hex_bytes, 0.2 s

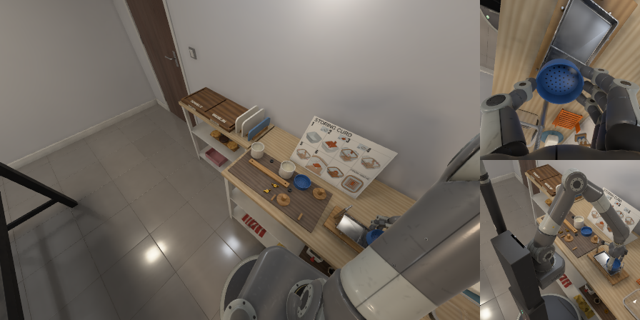R 594 727 145, 1 100 0, 34 0 94, 86, tips 0 -56 176, 30 44 178, 0 53 178, -30 45 178. Base. Camera 835, 0 79 61, 100 0 0

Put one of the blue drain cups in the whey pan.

80B7FE8C5800800800899800800800800800800800800800800800800800800800
